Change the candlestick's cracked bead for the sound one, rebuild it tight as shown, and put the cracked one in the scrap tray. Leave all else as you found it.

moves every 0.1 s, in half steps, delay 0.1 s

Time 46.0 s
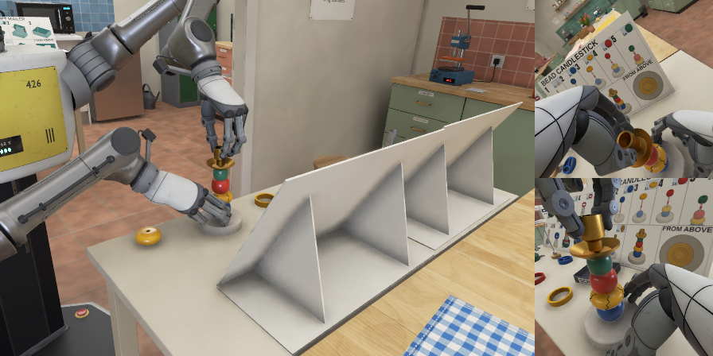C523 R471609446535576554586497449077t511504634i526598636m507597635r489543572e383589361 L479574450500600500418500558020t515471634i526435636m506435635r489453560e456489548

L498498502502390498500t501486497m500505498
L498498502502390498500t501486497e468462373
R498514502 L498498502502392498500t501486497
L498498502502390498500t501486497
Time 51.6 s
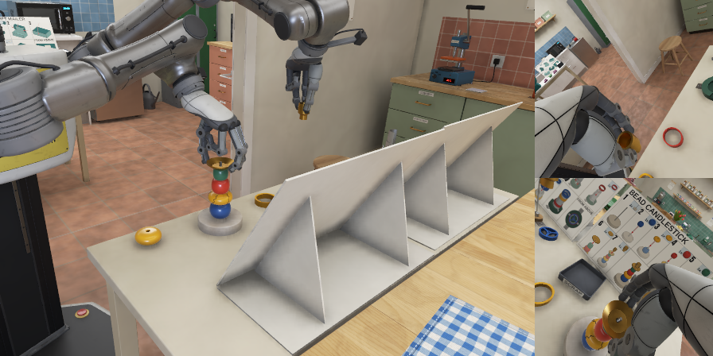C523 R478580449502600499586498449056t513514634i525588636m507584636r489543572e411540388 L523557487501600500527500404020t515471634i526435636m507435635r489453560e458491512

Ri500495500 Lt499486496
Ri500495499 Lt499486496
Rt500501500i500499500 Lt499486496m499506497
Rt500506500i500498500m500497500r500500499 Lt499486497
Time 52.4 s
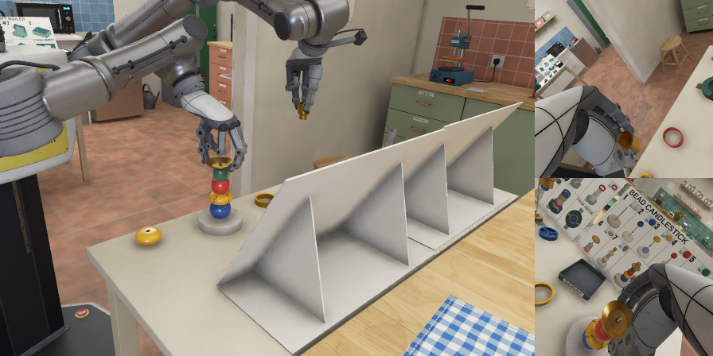C523 R478580449502600499586498449052t513514634i526583635m507583635r489543569e411540388 L523557487501600500527500404020t515471634i526435636m506435635r489453560e458491512

R496476499t500512499r500500497 Lt499486496
R496472499t500512499r500500497 Lt499486496
R496474499t500512499r500501497 Lt499486496
R496482499t500513499r500501497 Lt499486496
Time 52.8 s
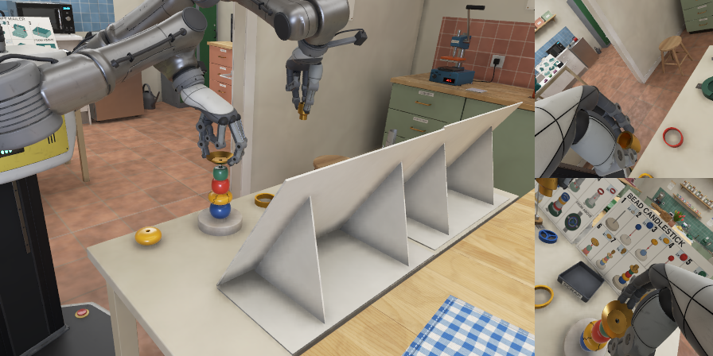C523 R478575450502600499586498449052t513514634i526582635m507582635r489544565e411537389 L523557487501600500527500404020t515471634i526435636m506435635r489453560e458491512

Rt500513499r500501497 Lt499486497
Rt500513499r500501497 Lt499486497
Rt500513498 Lt499486497
Rt500513498r500501499 Lt499486496
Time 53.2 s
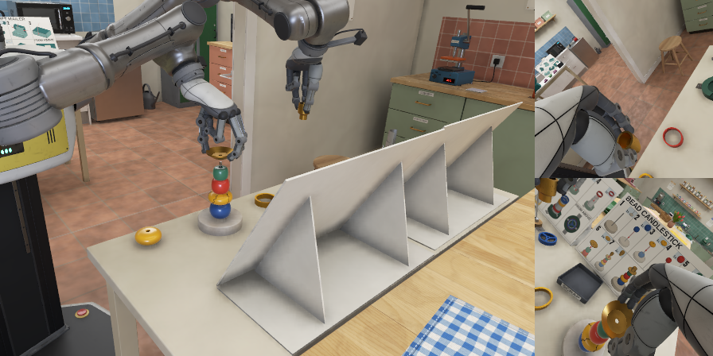C523 R478574449502600499586498449052t513514634i526582635m507582635r489545562e411536389 L523557487501600500527500404020t515471634i526435636m506435635r489453560e458491512

R490494484t500513498r500501499 Lt499486496
R481492465t500512499 Lt498486496
R471506441t500512499e469490444 Lt498486496
R462526423t500512499e457498428 Lt498486496
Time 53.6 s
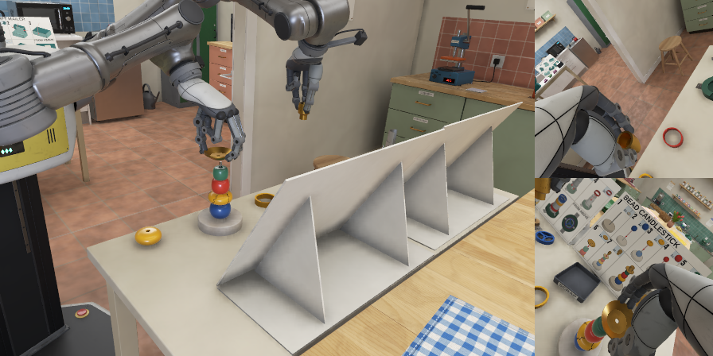C523 R476574445502600499586497449052t513514634i526582635m507582635r489546560e407535382 L523557487501600500527500404020t515471634i526435636m506435635r489453560e458491512

R459544418t500513499i499493499e454522424 Lt498486496
R462560421t500513499e455542428 Lt498486496
R466570425t500513499e456552434 Lt498486496
R465576429t500513499 Lt498486496
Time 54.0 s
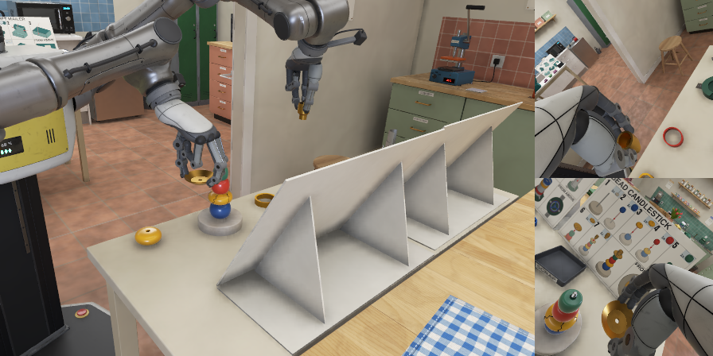C523 R469583430503600499586497449052t513514634i526582635m507582635r489546560e399539369 L523557487501600500527500404020t515471634i526435636m506435635r489453560e458491512

R466580434t500513499 Lt498486496
R470582438t500513499 Lt498486496
R474576447t500513499 Lt498486496
R479566458t500513499 Lt498486496
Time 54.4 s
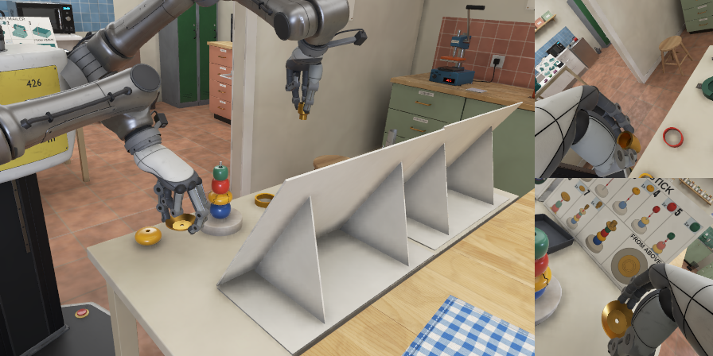C523 R462603414502600499586498449052t513514634i526582635m507582635r489546560e387552355 L523557487501600500527500404020t515471634i526435636m506435635r489453560e458491512

R484550473t500513499 Lt498486496
R490534486t500513499 Lt498486497
R495522493t500513498 Lt498486497
R496518497t500513498 Lt498486496
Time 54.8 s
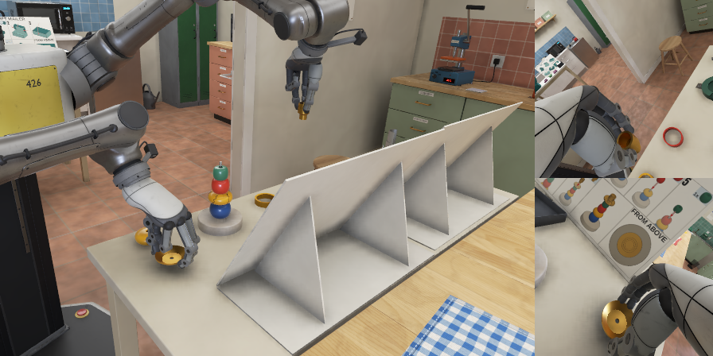C523 R460613408502600499586498449052t513514634i526582635m507582635r489546560e383557352 L523557487501600500527500404020t515471634i526435636m506435635r489453560e458491512

R498510500t500513499 Lt498486496
R498502502t500512499 Lt498486496
Rt500513499 Lt497486496
Rt500513499 Lt497486496
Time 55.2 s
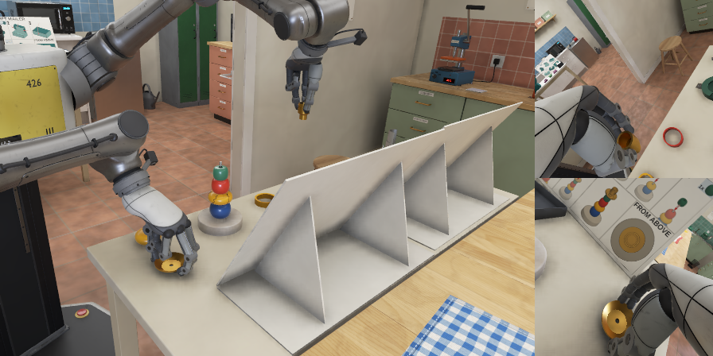C523 R460615408502600499586498449052t513514634i526582635m507582635r489546560e383558352 L523557487501600500527500404020t515471634i526435636m506435635r489453560e458491512

Rt500511499i500494500m500496499 Lt497486496
Rt500504500i500498500m500498500 Lt497486496
R498496500t500499500i499500500m500501500 Lt497486496
R498494500i499501500 Lt497486496
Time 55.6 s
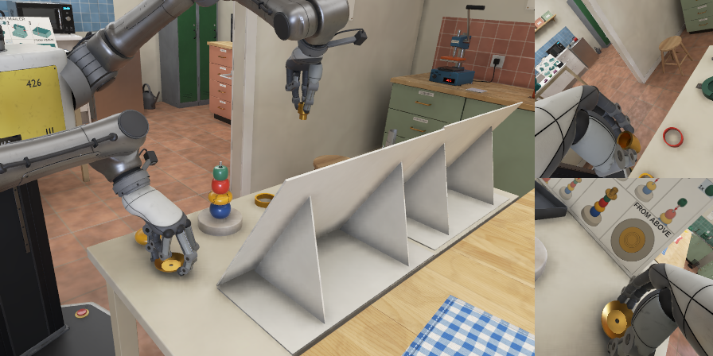C523 R460615408502600499586498449053t512514634i526583636m507582635r489546560e383558352 L523557487501600500527500404020t515471634i526435636m506435635r489453560e458491512

R498490500m500501500 Lt497486496
R499480504t500499500i500501500m500501500 Lt497486497
R501470508t500498500i500502500m500502500 Lt497486497
R507456521t499495500i500507500m500508500r500499503 Lt497486496
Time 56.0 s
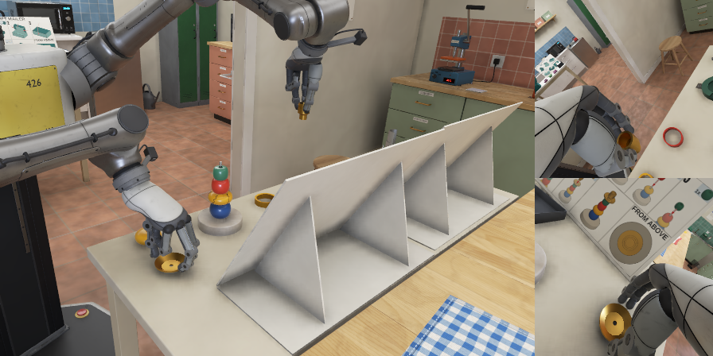C523 R460611409502600499586498449056t512512634i525585636m507584635r489546560e384555353 L523557487501600500527500404020t515471634i526435636m506435635r489453560e458491512

R512440536t499493500i500510500m500510500r500498506 Lt497486496
R520430550t499496500m500508500r500497507e546470540 Lt497486496
R526426561500500502500t500499500r500498507e549468547 Lt497486496
R529426570r500500505e557464560 Lt497486496
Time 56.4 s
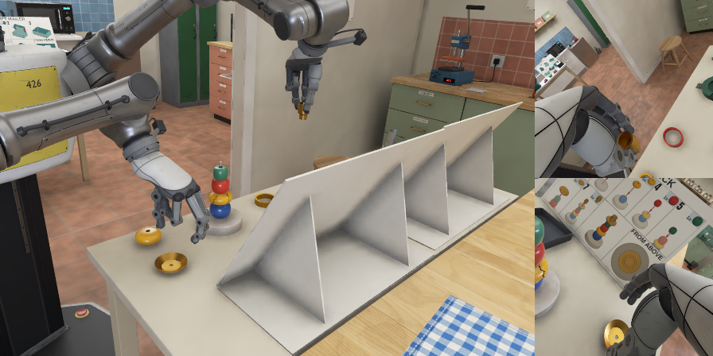C523 R464597419502600499586498449072t511506634i525594636m507594635r489543568e392548360 L523557487501600500527500404020t515471634i526435636m506435635r489453560e458491512

R531428572 Lt497486496
R532434574r500500502 Lt497486496
R532438578502500500500 Lt496486496
R532448578 Lt496486496
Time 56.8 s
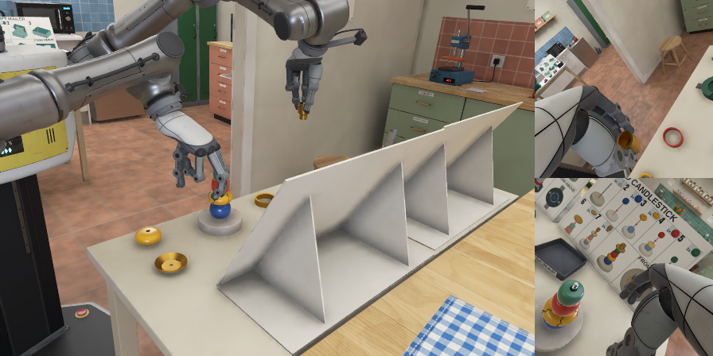C523 R471585433501600499586499449071t511507634i525594636m507594635r489543571e400541370 L523557487501600500527500404020t515471634i526435636m506435635r489453560e458491512

R532460576 Lt496486496
R526476561500500500500 Lt496486496
R517488543 Lt496486496
R507496521 Lt496486496
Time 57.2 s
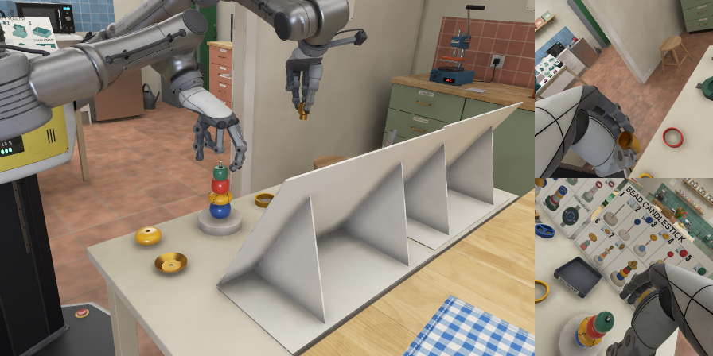C523 R478577448499600499586500449071t511507634i525594636m507594635r489543571e410534388 L523557487501600500527500404020t515471634i526435636m506435635r489453560e458491512

R499498506 Lt496486496
Lt496486496
Lt496486496
Rm500499500 Lt496486496
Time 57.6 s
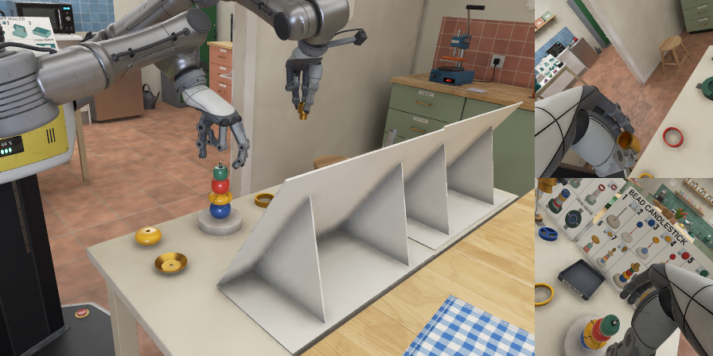C523 R478577449500600500586500449071t511507634i525594636m507594635r489543571e410534389 L523557487501600500527500404020t515471634i526435636m506435635r489453560e458491512

R498508500t501504500i500497500m500495500 Lt496486496
R496520499i500496500e503524496 Lt496486496
R496528499m500495500 Lt496486496
R496530499t501504500i500496500m500495500 Lt496486496
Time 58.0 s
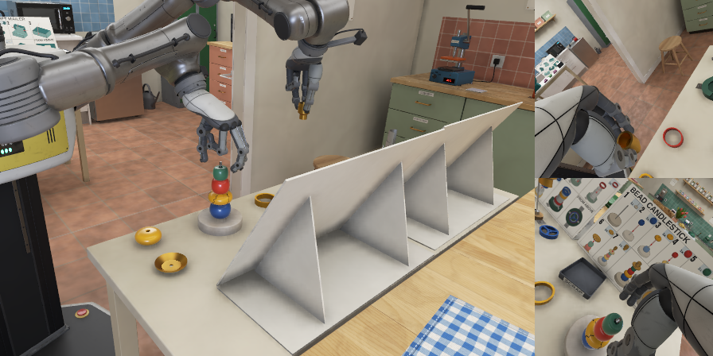C523 R479581449500600500586500449063t512510634i525591636m507589635r489543571e411538388 L523557487501600500527500404020t515471634i526435636m506435635r489453560e458491512

R496524499t501504500i500496500m500495500 Lt496486496
R496514499t501504500i500496500m500495500 Lt496486496
R498506500t501504500i500496500m500495500 Lt495486496
Rt501504500i500495500m500495500 Lt495486496
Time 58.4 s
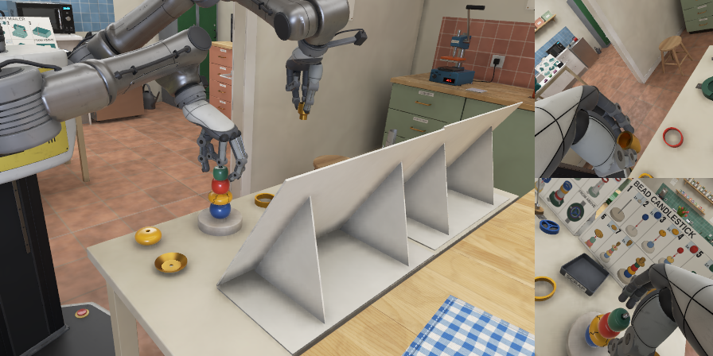C523 R478585449500600500586500449053t513515634i525586636m507583635r489543571e411540388 L523557487501600500527500404020t515471634i526435636m506435635r489453560e458491512

Rt501504500i500495500m500495500 Lt495486496
Rt501504500i500494500m500495500 Lt495486496
Rt501504500i500494500m500495500 Lt495487496
Rt501504500i500494500m500495500 Lt495487496
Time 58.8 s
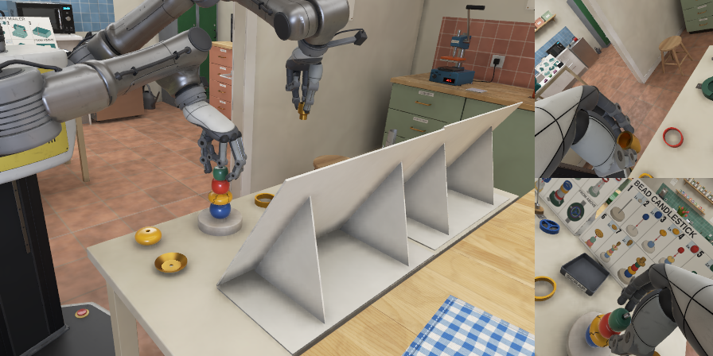C523 R479586449500600500586500449041t514520634i525579636m507576635r489543571e411540388 L523557487501600500527500404020t515471634i526435636m506435635r489453560e458491512

Rt501504500i500494500m500495500 Lt495486497
Rt501504500i500494500m500495500 Lt495486497m501504499
Rt501504500i500494500m500495500 Lt495486497
Rt501504500i500494500m500495500 Lt495486496
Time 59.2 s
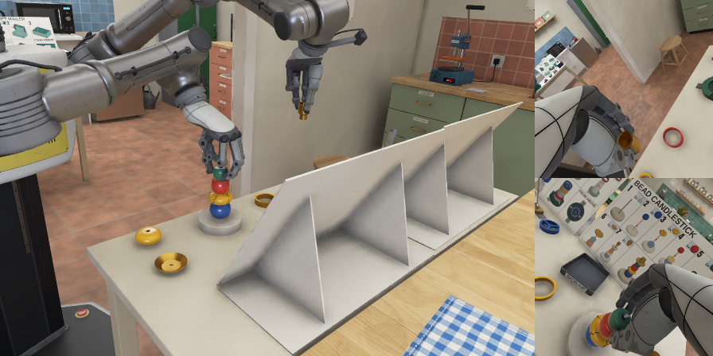C523 R479585449500600500586500449030t514525634i525571636m507570635r489543571e411540388 L523557487501600500527500404020t515471634i526435636m507435635r489453560e458491512

Rt501504500i500494500m500495500 Lt495487496
Rt500499500m500500499 Lt495487496
Rt500505499i500497499m500498499 Lt495487496
Rt501510498i499496498m500496498r500501497 Lt495487497m499505498
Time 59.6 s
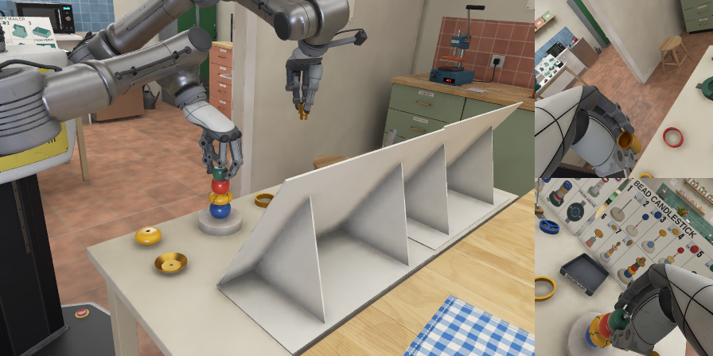C523 R479585449500600500586500449028t514524634i526568636m507569635r489543571e411540388 L523557487501600500527500404020t515471634i526435636m507435635r489453560e458491512

Rt501510498r500500497 Lt495487497
Rt501510499i499495499m500495499r500500497 Lt495487497
R496496499t501509499r500500497 Lt495486497
R496492499t501509498r500500497 Lt495486497
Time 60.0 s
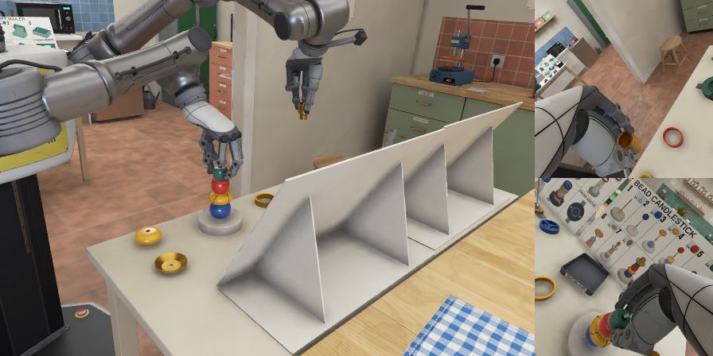C523 R479585449500600500586500449026t515526634i525568636m507568636r489544567e411540388 L523557487501600500527500404020t515472634i526435636m506435635r489453560e458491512

R496482499t501509498m499495498r500500497 Lt495486496
R496472499t501509498i499494498r500501497 Lt495486496
R496460499t501510498r500501497 Lt495487496
R496452499t501510498r500501497 Lt495487496
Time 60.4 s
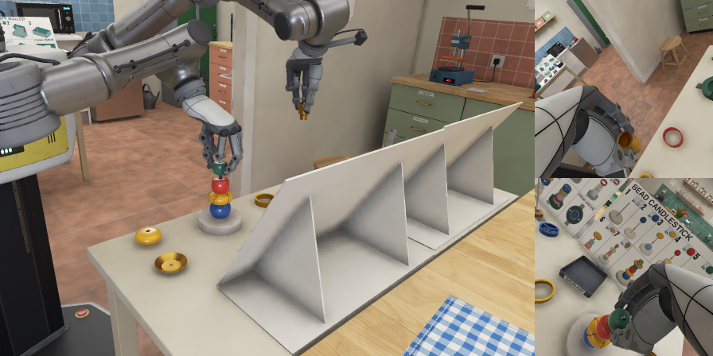C523 R478580449500600500586500449025t515526634i525568636m506568635r489544563e411536388 L523557487501600500527500404020t515471634i526435636m506435635r489453560e458491512

R496454499t501510498 Lt495487496
R496466499t501511498i499494498m500495498r500501498 Lt495487496
R496480499t501512497i499493498m500494498 Lt495487497
Rt501512497r500502499 Lt495487497
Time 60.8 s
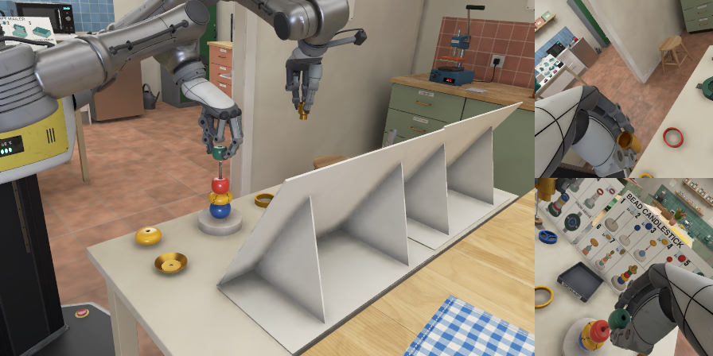C523 R478573449500600500586500449025t515526634i525568636m506568635r489546561e410532389 L523557487501600500527500404020t515471634i526435636m506435635r489453560e458491512

Rt501512497m500495498 Lt495487497
R498498500t501512497 Lt495486496
R498498502t501512497 Lt495486496
R504498513t501512497 Lt494487496
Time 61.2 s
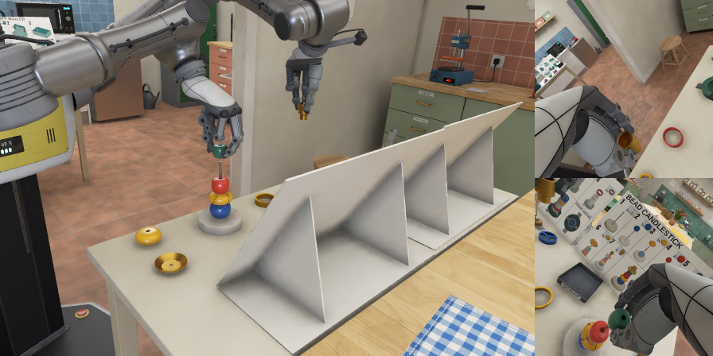C523 R478573449500600500586500449025t515526634i526568636m507567635r489547560e410532389 L523557487501600500527500404020t515471634i526435636m506435635r489453560e458491512

R514500527t501512498 Lt494487496
R522524538t500512498e520524538 Lt494487496
R525558545t500512498 Lt494487497
R523580544t500512497 Lt494487497
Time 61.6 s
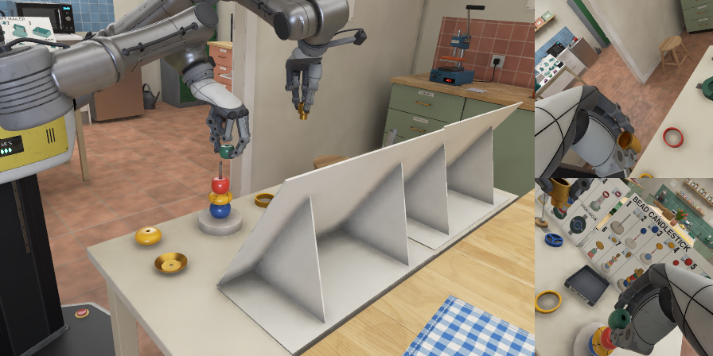C523 R483579457499600500586500449025t515526634i526568636m507567635r489547560e414536397 L523557487501600500527500404020t515471634i526435636m506435635r489453560e458491512

R521590542t500513497 Lt494487497
R519594535t500513497 L494496499t494487496m500505497
R517594533t500512497 Lt494487496
R512584526502500498500t500512497e512560528 Lt494486497m500505498
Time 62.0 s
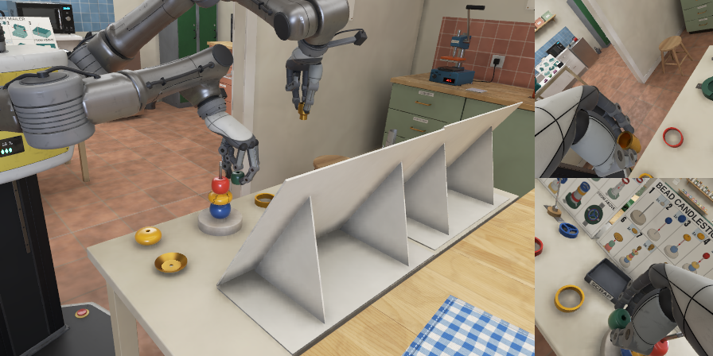C523 R488599465499600499586500449025t515526634i526568636m507567635r489547560e418546405 L523557487501600500527500404020t515472634i526436636m506435635r489453560e458491512

R509572520t500512497 Lt494486496
R504552511t500512497 Lt494486496
R501534506t500512497 Lt494487496
R497522504t500512497 Lt494487497
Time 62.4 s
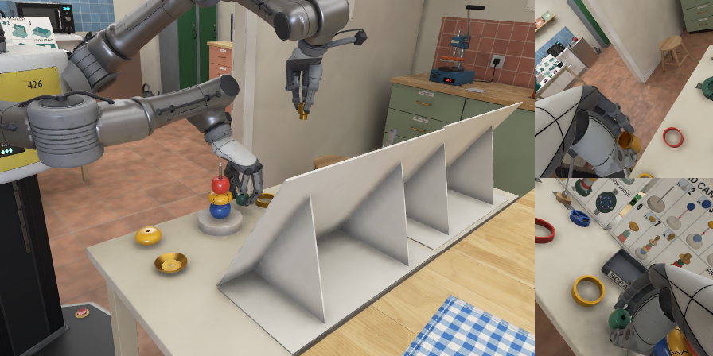C523 R490612468499600500586501449025t515526634i526568636m507567635r489547560e419554409 L523557487501600500527500404020t515472634i526435636m507435635r489453560e458491512

R498516502t500512497 Lt494487497
R498508500500500498500t500512497 Lt494487497
Rt500512498 Lt494486497
Rt500512498 Lt494486497
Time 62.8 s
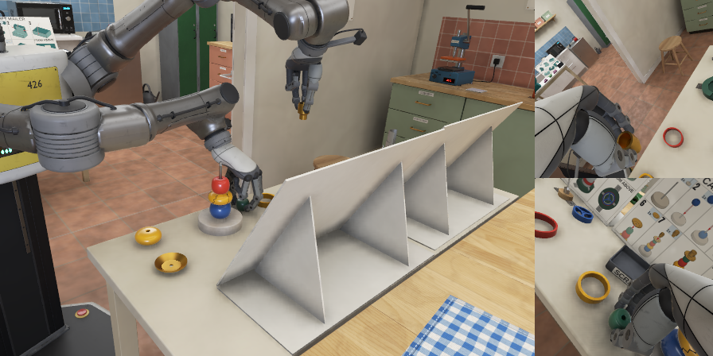C523 R490614469500600500586500449025t515526634i526568636m507567635r489547560e419555409 L523557487501600500527500404020t515472634i526436636m507435635r489453560e458491512

Rt500512498 Lt494486496
Rt500511498i499494498m500496499 Lt494486496
Rt500504499i500498499m500498499 Lt494486496
Rt500499500i500501500m500501500 Lt494487496
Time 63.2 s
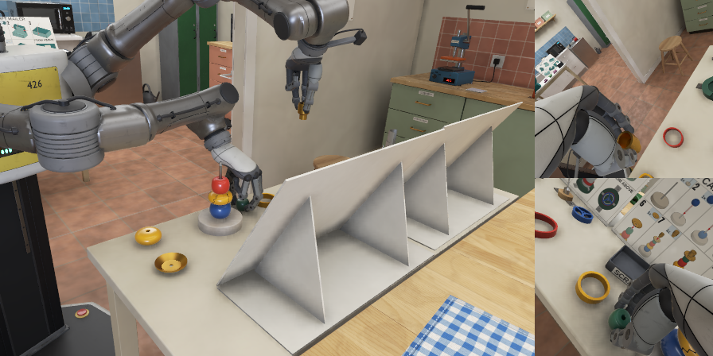C523 R490614469500600500586500449026t515526634i526568635m507568635r489547560e419555409 L523557487501600500527500404020t515471634i526435636m507435635r489453560e458491512

R496494499 Lt494487496
R496492499i500501500m500501500 Lt494487497
R498482500t500499500i500501500m500501500 Lt494486497
R498470500t500498500i500502500m500502500 Lt494486497
R496454497t499495500i500507500m500507500r500499502 Lt494486496
